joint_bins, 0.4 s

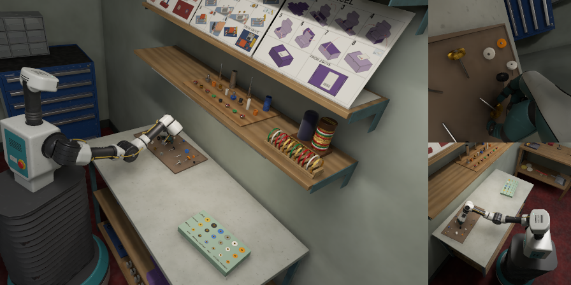R joints 68 10 49 45 -86 -99, 728 -229 25, 47 -2 -88, 4 100 0, 22, tips 15 21 124, 15 73 126, 6 43 74, -10 40 66, -21 39 60. Torso joints 238. Base. Camera -623 -1192 1189, 74 35 -57, 50 -85 13

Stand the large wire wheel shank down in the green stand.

128 128 128 128 128 128 34 128 132 129 128 122 128 128 128 128 128 128 128 128 128 128 128 128 128 128
